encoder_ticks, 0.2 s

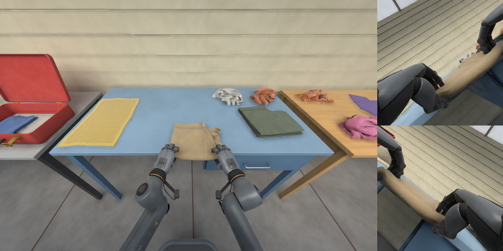R joints -30 11 -26 126 -23 -14 22, 480 -132 834, 68 17 -72, 70 17 70, 28, tips 17 24 124, 26 69 125, 6 67 125, -14 66 121. L joints -25 12 -32 117 -59 -15 59, 485 67 837, 69 -18 -70, -68 16 -72, 27, tips 17 -24 124, 26 -69 125, 6 -66 125, -14 -64 121. Torso joints 598. Base. Head 0 43. Camera 133 1 1358, 73 0 -68, 0 -100 0
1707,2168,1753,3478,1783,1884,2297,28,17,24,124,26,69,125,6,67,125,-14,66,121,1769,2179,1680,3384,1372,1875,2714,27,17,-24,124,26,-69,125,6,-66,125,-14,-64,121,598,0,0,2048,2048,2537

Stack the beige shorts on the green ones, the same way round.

1711,2169,1752,3481,1784,1877,2297,19,17,28,124,25,64,125,6,61,125,-14,60,121,1776,2188,1677,3389,1383,1865,2711,17,16,-29,124,25,-63,125,6,-59,125,-13,-58,121,598,0,0,2048,2048,2537
